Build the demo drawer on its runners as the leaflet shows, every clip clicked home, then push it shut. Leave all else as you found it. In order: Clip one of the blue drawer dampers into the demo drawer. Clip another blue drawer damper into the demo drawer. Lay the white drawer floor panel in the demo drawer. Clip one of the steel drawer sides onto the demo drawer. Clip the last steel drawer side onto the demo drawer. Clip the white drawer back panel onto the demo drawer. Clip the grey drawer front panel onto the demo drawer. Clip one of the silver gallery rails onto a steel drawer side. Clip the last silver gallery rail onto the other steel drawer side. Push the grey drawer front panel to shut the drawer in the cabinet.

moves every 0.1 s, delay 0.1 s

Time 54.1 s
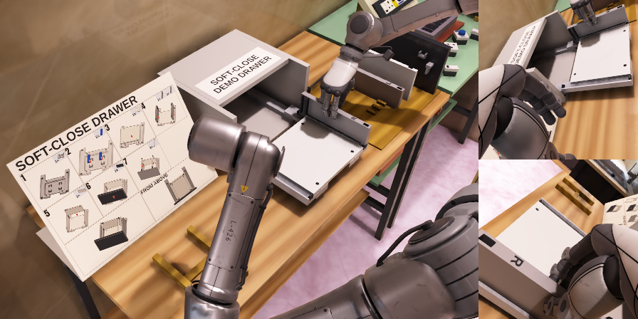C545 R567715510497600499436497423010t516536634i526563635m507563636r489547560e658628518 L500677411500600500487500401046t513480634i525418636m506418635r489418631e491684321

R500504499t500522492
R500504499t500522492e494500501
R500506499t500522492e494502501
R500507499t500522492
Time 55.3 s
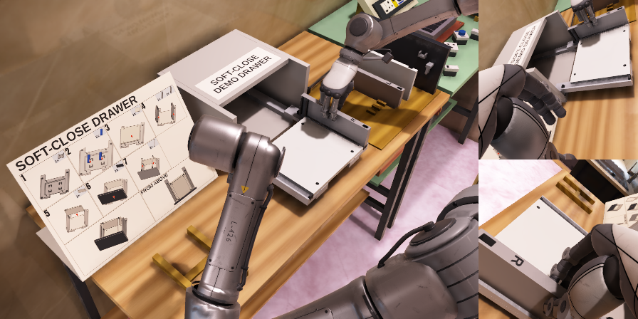C545 R567716510497600499436497424011t516535634i525563635m507563635r489547560e657628518 L500677411500600500487500401046t513480634i525418636m506418635r489418631e491684321

hold
R501500499t500499500i500501500m500501500
Rt500497500i500503500m500503500
Rt499495500i500506500m500507500r500498503
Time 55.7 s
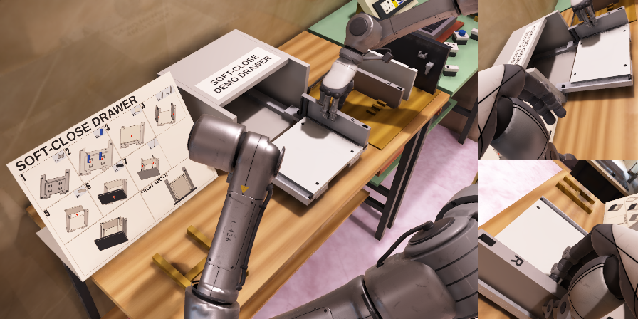C545 R567716510497600499436497424016t516533634i525566635m507565635r489547560e657628518 L500677411500600500487500401046t513480634i525418636m506418635r489418631e491684321

R500498499t500499500i500502500m500503500r500498505
R501491499t500498500i500504500m500504500r500499506
R502482499r500499506
R504474504r500499505
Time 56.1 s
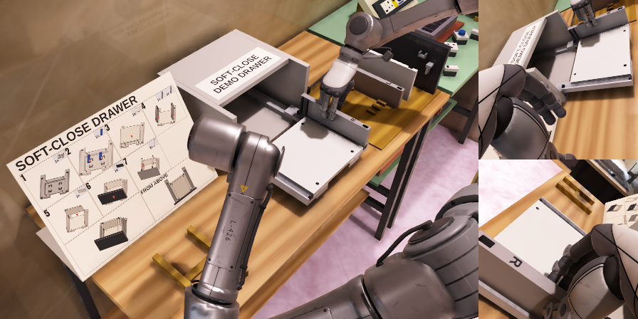C545 R567714510497600499436497423024t515530634i525570635m507570635r489545566e657628518 L500677411500600500487500401046t513480634i525418636m506418635r489418631e491684321

R508471511r500499504
R517480523r500499502
R525492534500501499500
R529502541
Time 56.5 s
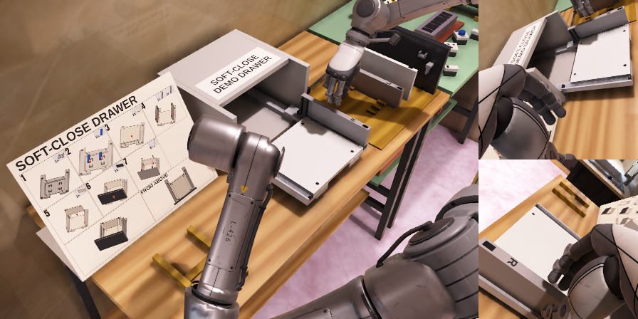C545 R572705517497600499436497423026t515530634i525572635m507571635r489544571e662623517 L500677411500600500487500401046t513480634i525418636m506418635r489418631e491684321

R530506543501501499500
R531508543501501499500
R530508542
R531508542501501499500
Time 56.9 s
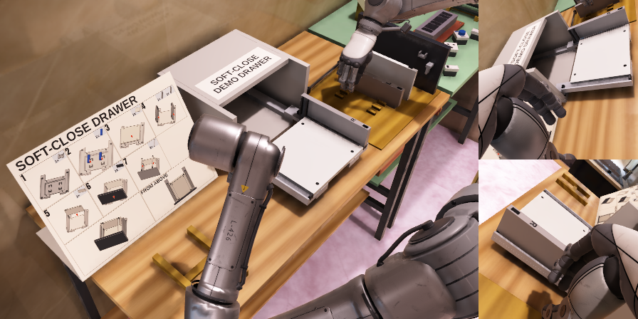C545 R584708535498600499434498425026t515530634i525572635m507571635r489543571e666625516 L500677412500600500487500401046t513480634i525418636m506418635r489418631e491684321

R531508543501501499500
R530507543501501499500
R529507542501501499500e485516504
R528507540e481516503
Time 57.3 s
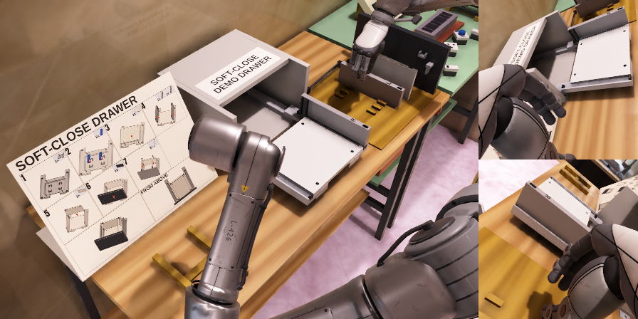C545 R597711553498600499434498425026t515530634i525572635m507571635r489543571e666630517 L500677411500600500487500401046t513480634i525418636m506418635r489418631e491684321

R525508535501501499500
R516510523
R508511510
R502508501
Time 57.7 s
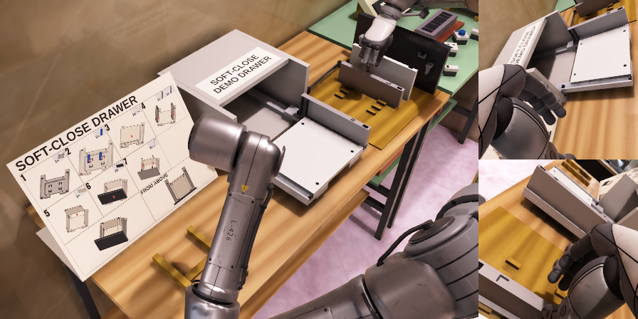C545 R605715566499600499433498426026t515530634i525572635m507571635r489543571e660637517 L500677412500600500487500401046t513480634i525418636m506418635r489418631e491684321

R500502499501500499500
hold
hold
R500508498
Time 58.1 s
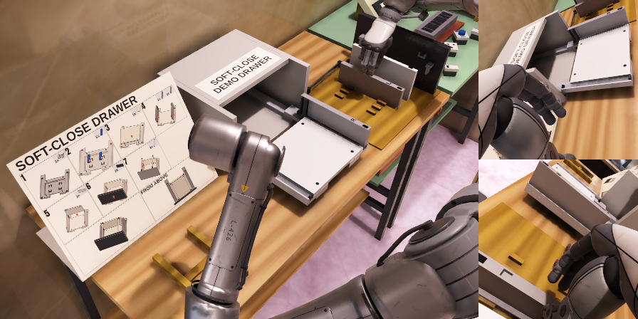C545 R606717566500600500433500426026t515530634i525572635m507571635r489543571e659639517 L500677411500600500487500401046t513480634i525418636m506418635r489418631e491684321

R500517498t500502500i500499500m500498500
R500522498t501505500i500496500m500495500
R500519498t501505500m500495500
R501511498t501505500i500496500m500495500
